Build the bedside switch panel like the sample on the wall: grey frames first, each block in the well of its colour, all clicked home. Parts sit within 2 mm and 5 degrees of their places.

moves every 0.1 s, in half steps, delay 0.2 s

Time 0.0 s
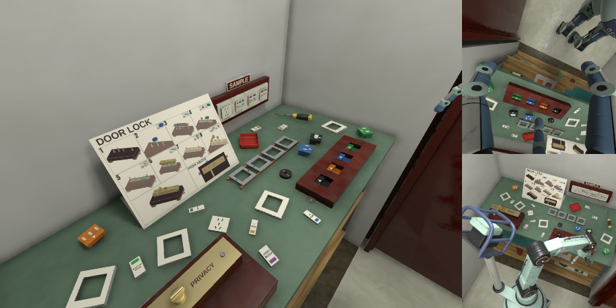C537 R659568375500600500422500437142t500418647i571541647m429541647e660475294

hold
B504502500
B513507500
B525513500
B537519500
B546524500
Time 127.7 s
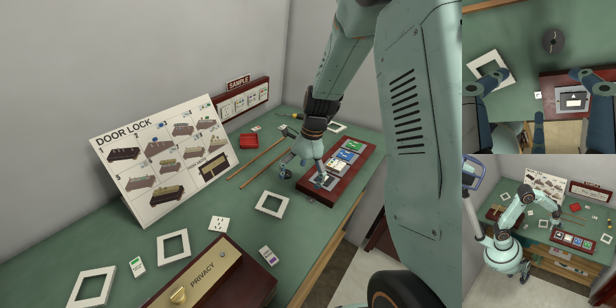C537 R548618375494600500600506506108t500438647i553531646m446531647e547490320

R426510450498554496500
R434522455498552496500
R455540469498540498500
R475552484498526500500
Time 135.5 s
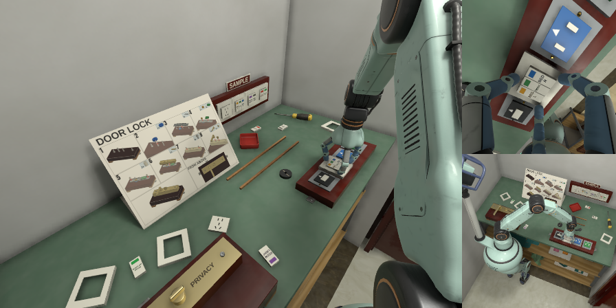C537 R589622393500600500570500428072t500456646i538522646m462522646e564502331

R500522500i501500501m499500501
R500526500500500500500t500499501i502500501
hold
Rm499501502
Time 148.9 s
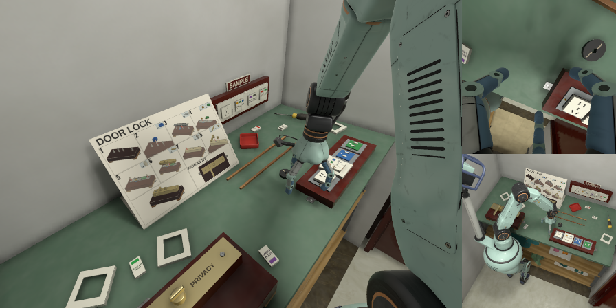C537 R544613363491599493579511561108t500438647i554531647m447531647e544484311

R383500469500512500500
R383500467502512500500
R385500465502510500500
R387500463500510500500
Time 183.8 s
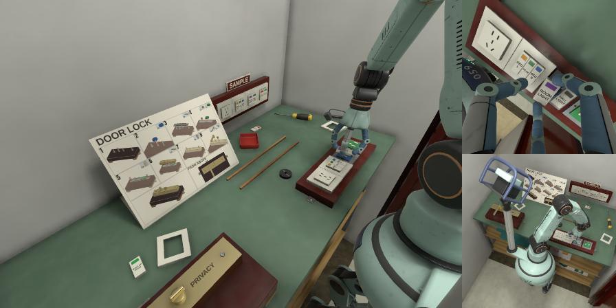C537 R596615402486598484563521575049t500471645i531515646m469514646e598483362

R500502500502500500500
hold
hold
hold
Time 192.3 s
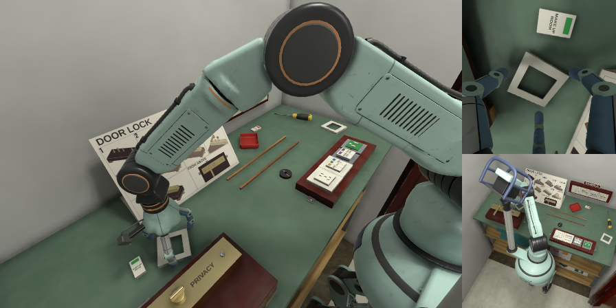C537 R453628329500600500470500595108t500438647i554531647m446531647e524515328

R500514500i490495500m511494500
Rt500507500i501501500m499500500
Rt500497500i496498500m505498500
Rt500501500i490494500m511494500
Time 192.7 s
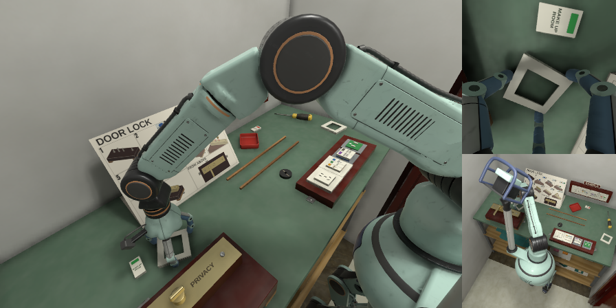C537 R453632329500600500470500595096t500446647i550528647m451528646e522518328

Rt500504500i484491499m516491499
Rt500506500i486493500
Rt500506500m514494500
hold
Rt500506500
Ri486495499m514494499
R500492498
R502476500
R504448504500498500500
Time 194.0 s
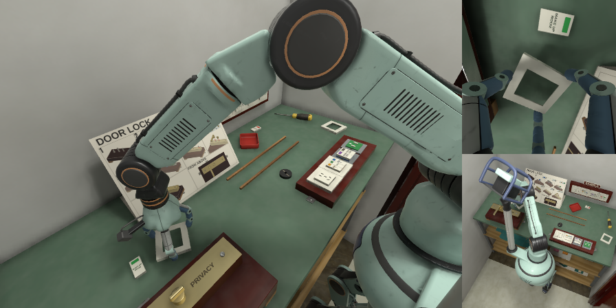C537 R454623330500600500467500595094t500445647i549526647m452526647e526511328

R592494573500460498500
R596500577500460498500
R596500575500460500500
R598500571502460500500
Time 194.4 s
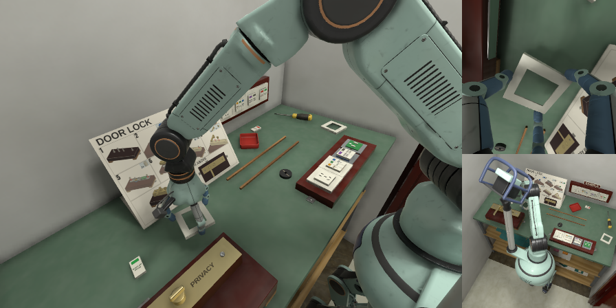C537 R471618343500600500444500583094t500445647i549526647m452526647e537500335

R600500570502460498500
R600500568500460498500
R599500566500460498500
R601500564502460498500
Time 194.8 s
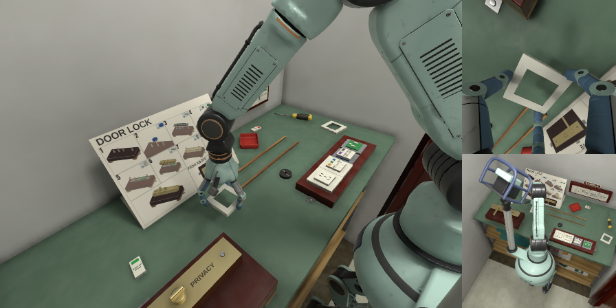C537 R492618358499600500422500562094t500445647i549526647m452526647e549492342

R601500562502460498500
R603500560502460498500
R603500558502460498500i486496499m515496499
R607498558500460498500
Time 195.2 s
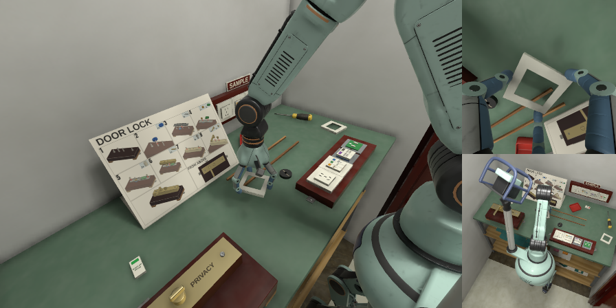C537 R514618373499600499407500536094t500445647i549526647m452526647e561486347

R609500556500460498500
R610500552502460498500
R610500548502460498500
R612500547502460498500
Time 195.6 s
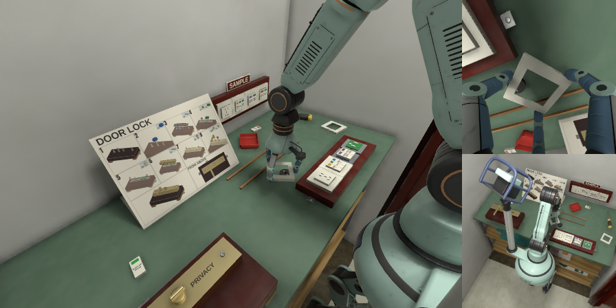C537 R537618385499600499400499506094t500445647i549527647m452526647e572483351

R612500545500460498500
R614500545500460498500
R614500543502460498500
R616500541502460498500
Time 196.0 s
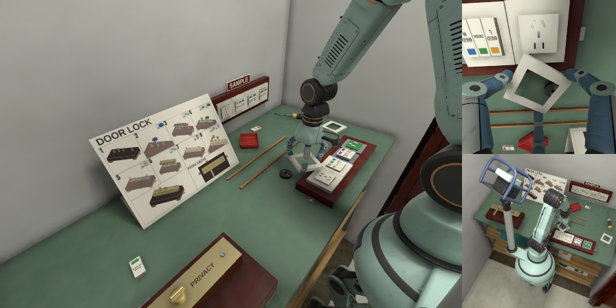C537 R562618395499600499403499476094t500446647i549527647m452526647e582481354

R615500539500460498500
R609500538500460498500
R597504533502462498500
R568514523502472496500
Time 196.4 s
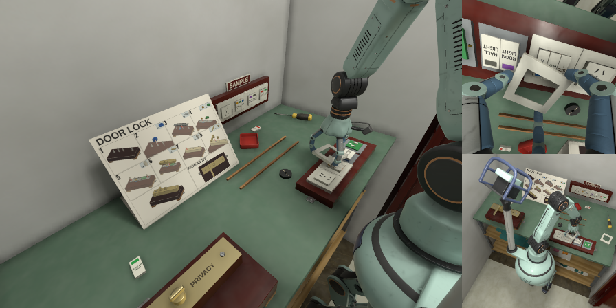C537 R587617404499600499414498448094t500446647i549527647m452526647e591481358

R537522515500484496500
R513516507500492498500
hold
R500500500
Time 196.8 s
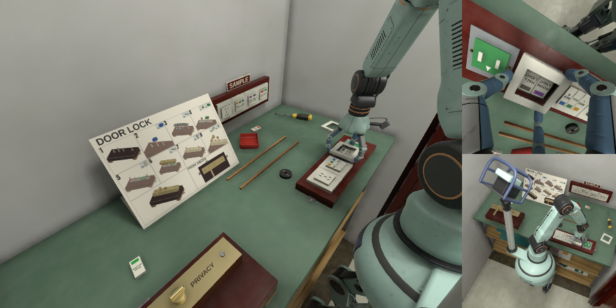C537 R602620409500600499427499431094t500446647i549527647m452526647e596484364

hold
hold
hold
hold
Ri485496499
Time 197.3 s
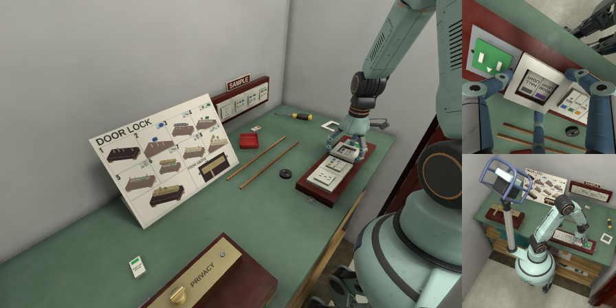C537 R602621409500600499428500431094t500446647i549527647m452526647e596484365

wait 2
R500500498
hold
R500500498
R500502498m515496499
R500506498
R500510498
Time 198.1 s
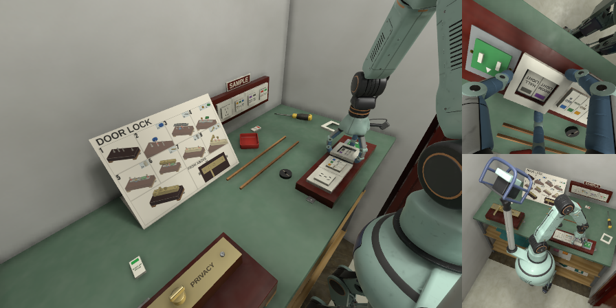C537 R602621409500600499428500431094t500446647i549527647m452526647e596484364

R500512500
R500510500
R500506500
hold
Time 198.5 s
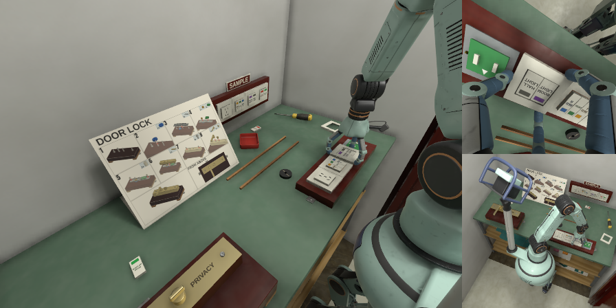C537 R602623408500600499428500431094t500446647i549527647m452526647e596485366

hold
R498504500t500503500i492498500m508498500
Rt500499500i500500501m500500501
Rt500498500i502501500m498501500
R500500500t500496500i503502500m497502500
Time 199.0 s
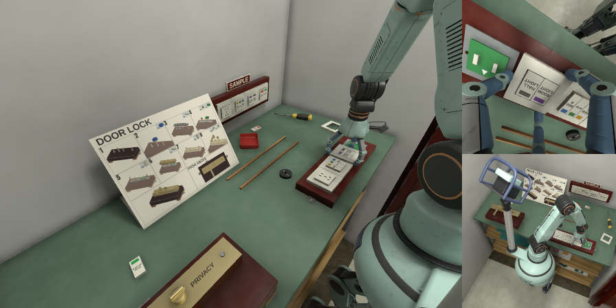C537 R602623408501600500428500431094t500446647i549527647m452527647e596485366

R500492500t500496500
R500484500t500506500i495498500m505498500
R498486498t500513500i490495500m510495500
R498494496502500500500i490495500m510495500
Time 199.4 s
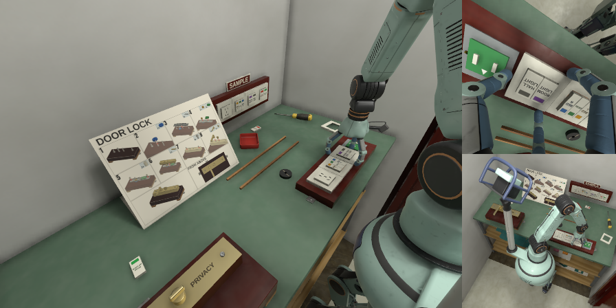C537 R602623408501600499428500431101t500442647i552529647m449528647e596485366

Rt500496500i499500500m501500500
R500500498t500503499i492496499m508496499
Rt500503500i496498500m503498500
Rt500504500i496498500
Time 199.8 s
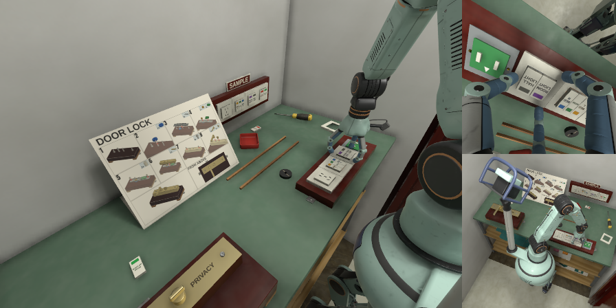C537 R602621408501600500428501431081t500452647i543525647m458524647e596484364

Rt500503500i496498500m504498500
Rt500501500i499500500m500501500
R500504500m499500500
R500510500t500499500
R500516500m499500500
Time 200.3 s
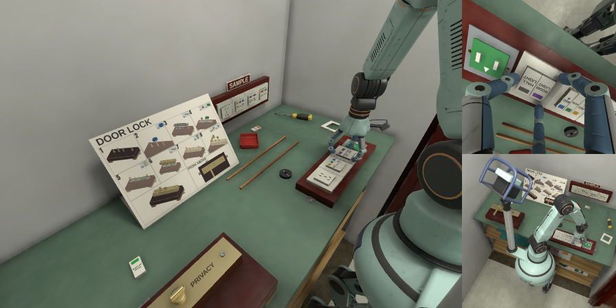C537 R602621408501600500428501431071t500456647i538522647m463522647e596484364

R500518500i501500500
R500522500
R500526500
hold
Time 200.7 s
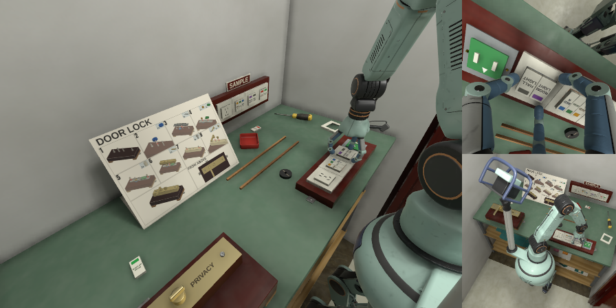C537 R602622408500600500428501431073t500455646i538522646m461522646e596484365

Ri501501502m499501502
hold
Ri501501503
R500522500t500497501i503502503m497502503
R500514500500500500500
R500502500t500496501i504503503m496503503
R498486498t500497500
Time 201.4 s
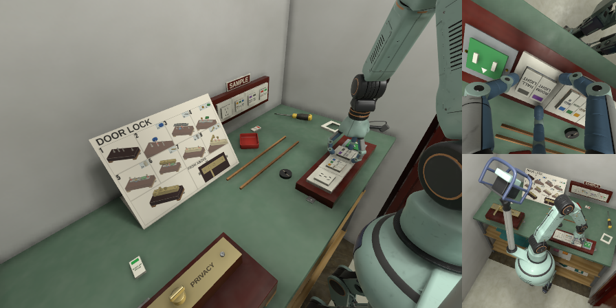C537 R602622408500600500428500431073t500455646i539522646m461522646e596484365

R492472495t500505500i498499501m502499500
R473476484t500505500i496497499
R450490472502500498500t500505499i495497498m505497498
R421498460502502498500t500503499i496497498m504497498
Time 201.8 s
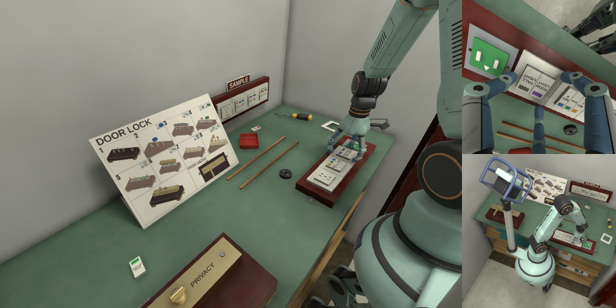C537 R601619407500600500428500431079t500453647i541524648m459524648e596483362

R398500448t500509498i489494497m511494497
R389500440502502500500t500503500i495497499m504497499
R385500439502502500500t500499501i502501501m498501501
R385500439
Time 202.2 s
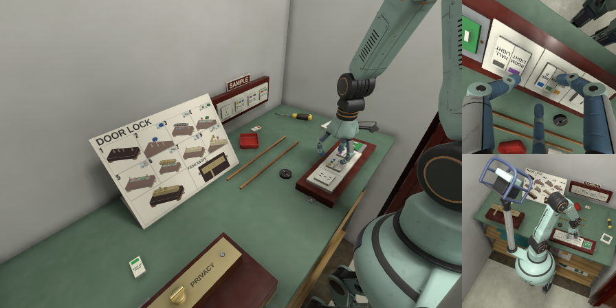C537 R585618399502600501427502431062t500460646i534519646m467519646e590480355

R387500439500502500500
R385500439500502500500
R383500437500502500500
R385500437500502500500
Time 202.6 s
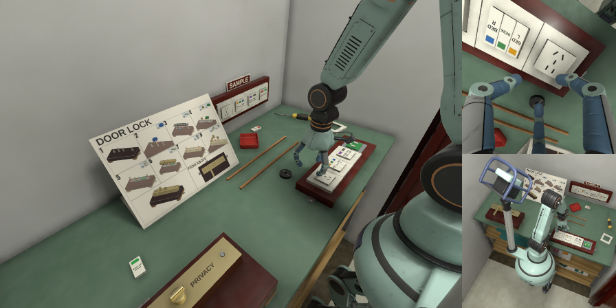C537 R561618386503600503427505432064t500459647i535520647m465520647e581479348

R385502437500502500500
R387502439500502500500
R385502439
R387500441500502500500
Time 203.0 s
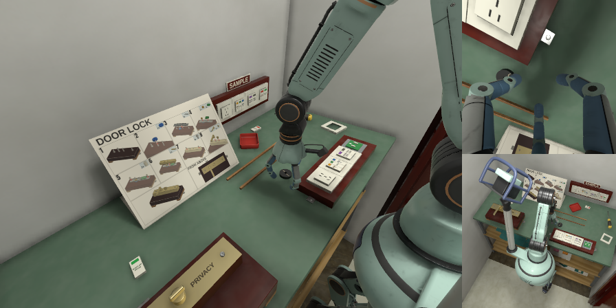C537 R537617372505600504426507433065t500459647i535520647m465520647e571481344

R385500439
R385500439500502500500
R385502439500502500500
R387502439500502500500
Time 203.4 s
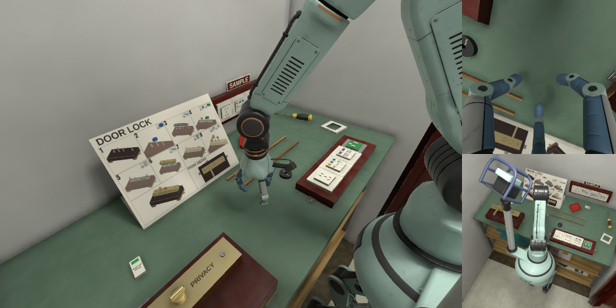C537 R512617359507600505425509434065t500459647i535520647m465520647e558486340

R389500440500502500500
R387500441502500500500
R387502439502500500500
R387502439500502500500
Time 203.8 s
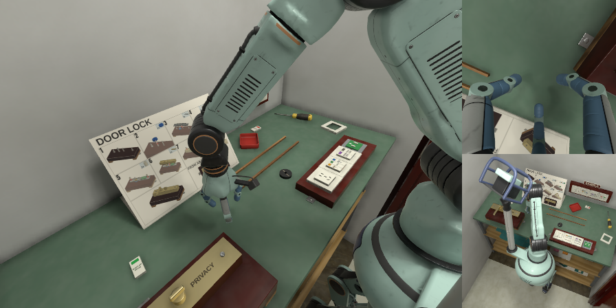C537 R488617346508599506424510436065t500459647i535520647m465520647e544494335

R387500441500502500500
R389500440502502500500
R391504440502502500500
R397510444500502500500
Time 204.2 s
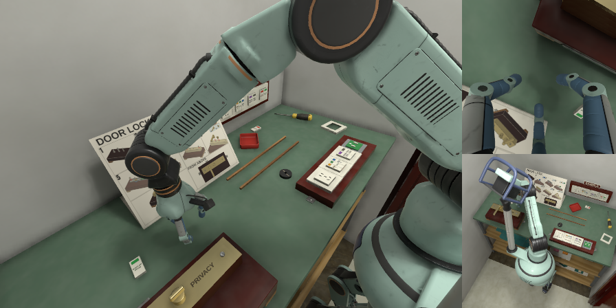C537 R463617332509599507424512436065t500459647i535520647m465520647e529507327

R406520451500502500500
R435538469
R465550483
R485534493500500502500
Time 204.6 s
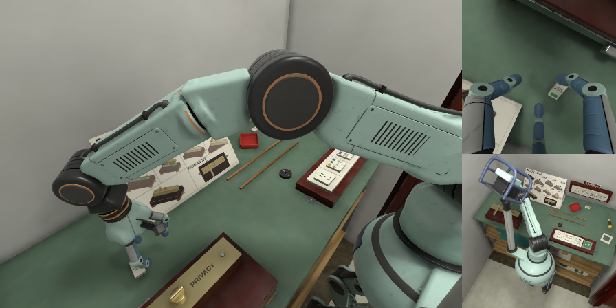C537 R441619320511599508423514438065t500459647i535520647m465520647e516530319

hold
hold
hold
hold
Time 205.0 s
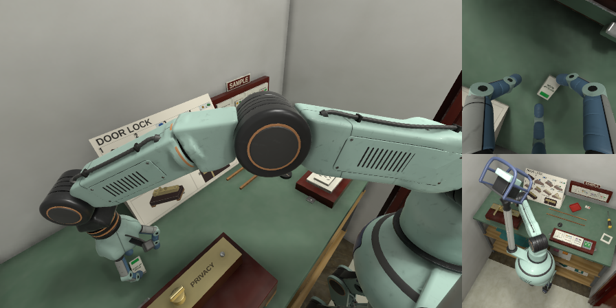C537 R436626318511599509423514438065t500459647i535520647m465520647e512540317

hold
hold
R500506500
R500512500
R500520498500502500500
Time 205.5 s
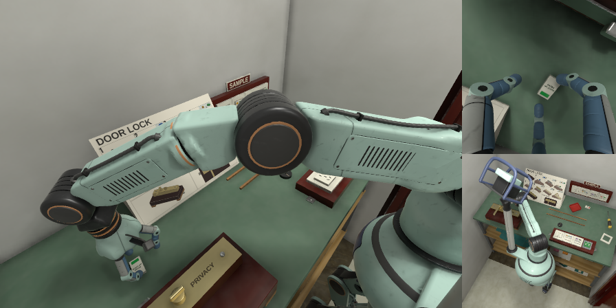C537 R436626318511599509423514438065t500459647i535520647m465520647e512539317

R500526498t500506500i495497500m505498500
R500522500
R500514500t500506500i495497500m505497500
R500506500i499500500m501499500
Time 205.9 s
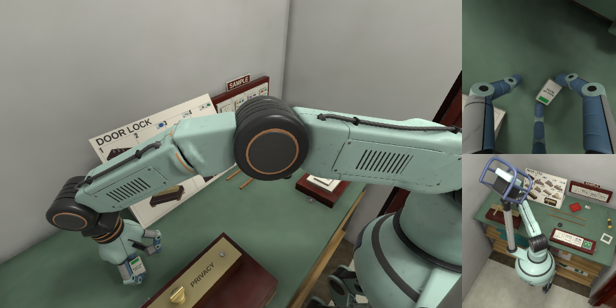C537 R436631318511599508422514439060t500462647i533519647m467519647e512542317

Rt500503499i495498499m505497499
Rt500506498i490495497m509495497
Rt500507498i489495497m511495497
Rm510496497
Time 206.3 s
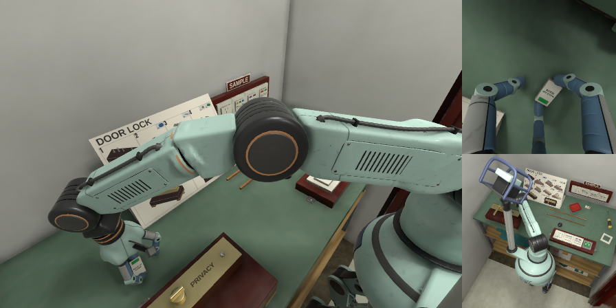C537 R436632317510599508422513439053t500467646i531517647m469517647e511542317

Rt500502499
hold
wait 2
R500492500t500499500i491498498m509499498
R502476502i492498498m508499498
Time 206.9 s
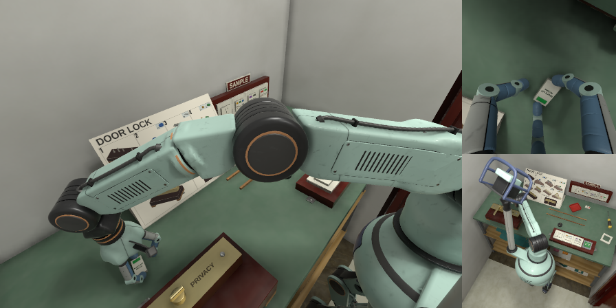C537 R436632318511599508422513439047t500473644i531515646m469514646e511542317

R506446504t500498500
R515424509t500499501m507499499
R542424525
R574436544500498500500i493499499
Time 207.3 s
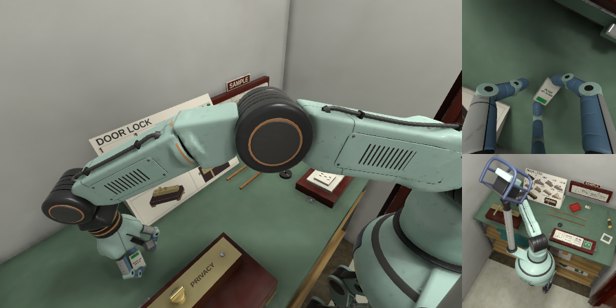C537 R437624318511599508422514439048t500472644i531514646m469514646e513538318

R597460559
R609482566500498498500t500499500
R616496569500498498500
R616500569
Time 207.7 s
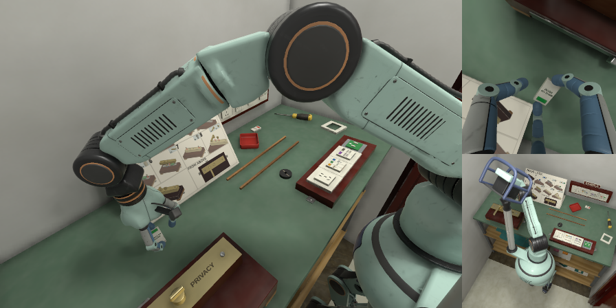C537 R454613328510599508423513438048t500471645i531514646m469514646e523515323

R618500569500498498500
R616500567500498498500
R616500567500498498500
R616500569500498498500
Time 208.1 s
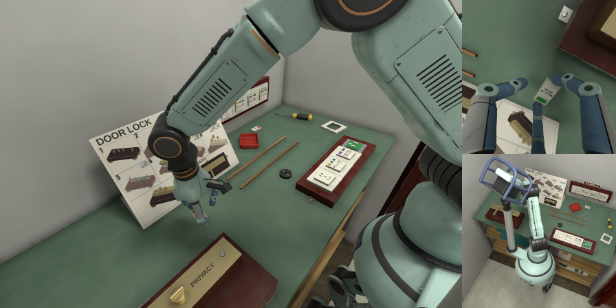C537 R479612343509599508424513437049t500470645i531514646m469514646e538498332

R614500567500498498500m507500499
R616500567500498498500
R614500567
R614500569500498500500m507499498
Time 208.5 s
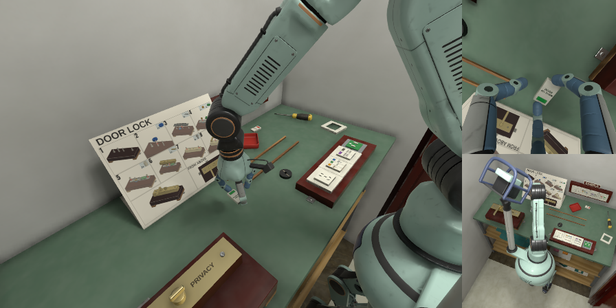C537 R504612358509599508425512435049t500470645i531514646m469515646e553488338

R614500569
R614500569500498498500
R612500568
R612500568502498498500
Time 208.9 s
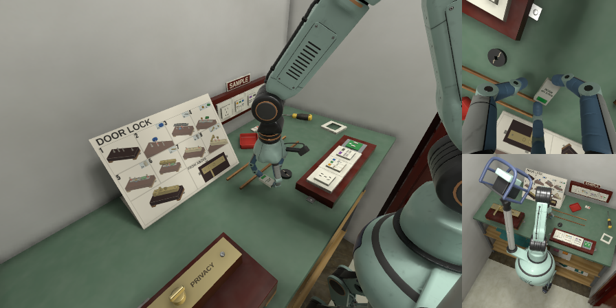C537 R529613373508599507425511434049t500470645i531514646m469515646e568482342

R616500571
R616500571
R614498571500498498500
R616498569
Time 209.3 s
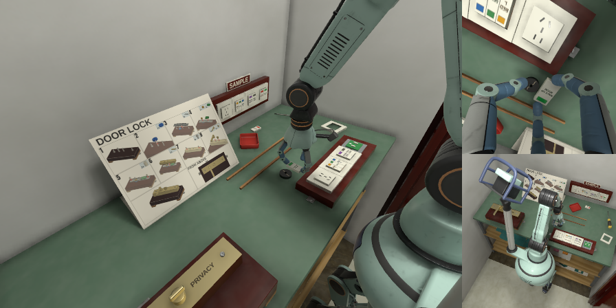C537 R554613388508599507426511433049t500470645i531514646m469515646e578479345

R616500571502498498500
R616500571502498498500
R618500573500498498500
R616500571500498498500
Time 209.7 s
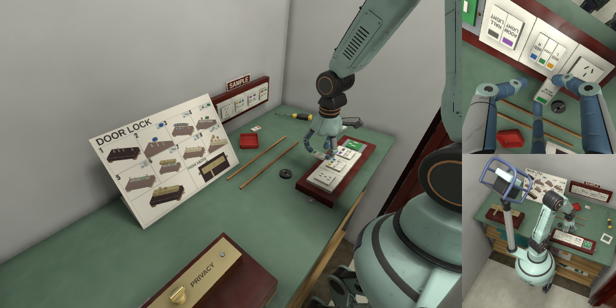C537 R578613402508599507427510432049t500470645i531514646m469515646e586479350

R616500571
R614500569502498498500
R612504570
R601512562500498498500
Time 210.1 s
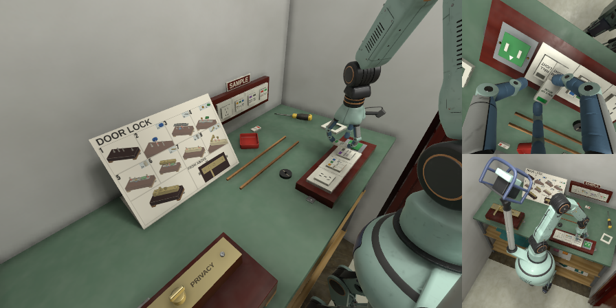C537 R603612417507600506428510431049t500470645i531514646m469515646e594481359

R576530548
R544544529
R519534515
hold
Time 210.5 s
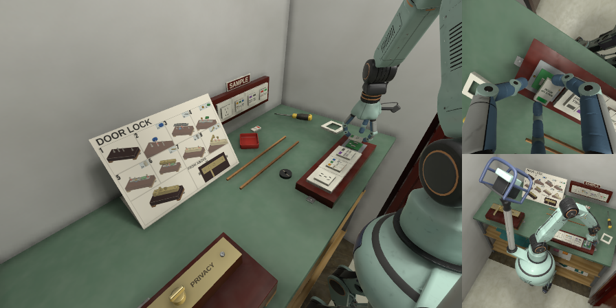C537 R622617428507600506429509430049t500470645i531514646m469515646e603487369

hold
hold
hold
hold
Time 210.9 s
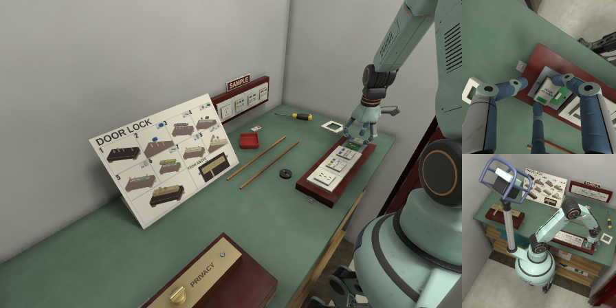C537 R624620429508599506429510430049t500470645i531514646m469515646e604490373

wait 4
R500502502
R498502504
R498502504498498502500
R500504500
R500506500500500500500
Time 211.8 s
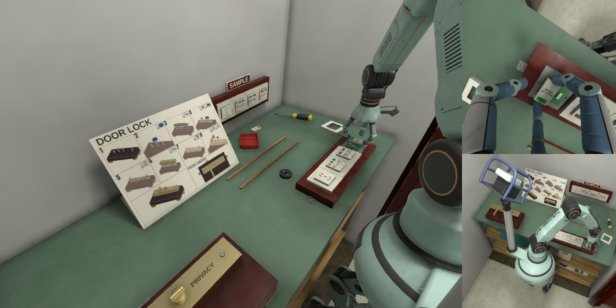C537 R623620430508599506429510430049t500470645i531514646m469515646e604490374

R500508500
R500508500
hold
hold
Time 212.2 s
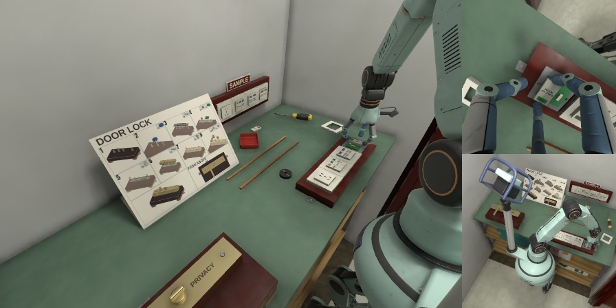C537 R623621430507600506429509430049t500470645i531514646m470515646e605491375

hold
R500502502t500499500i493500498m505500499
R502504504t500495501i497502500m501502500
Rt500491501i502505500m497504501
R502502504t500491501i503505500m496504501
R502500502i503505500m496504500
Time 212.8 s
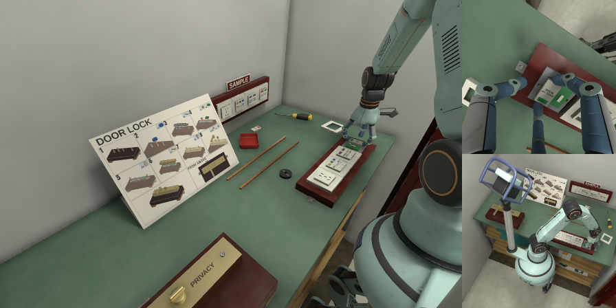C537 R624622430507600506429509430053t500467646i532516646m469516646e605491375

R502496502m498502500
R500488500i501501500
R498484500
R494484504502500500500i500499500
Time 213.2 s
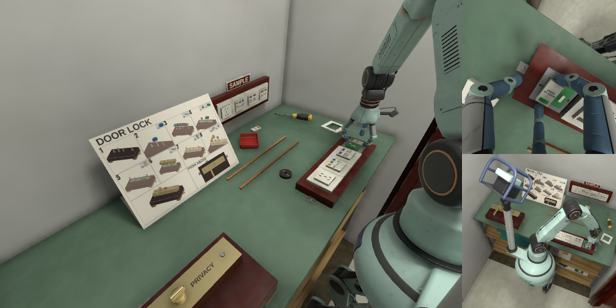C537 R624621431507600506429509430064t500460647i535521646m465520646e605491375

R487486513502500498500
R474494526504500498500
R466504533506500496500
R478518524
